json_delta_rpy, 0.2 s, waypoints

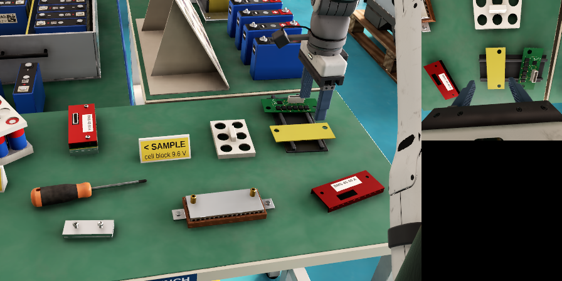R 681 -50 98, 0 0 -100, 98 18 0, 70. Camera -110 209 630, 78 -6 -62, -4 -100 5

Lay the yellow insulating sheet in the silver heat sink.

{"arm": {"position": {"x": 17.4, "y": 5.7, "z": -21.4}, "rotation": {"roll": 0.4, "pitch": -0.5, "yaw": -2.9}}}
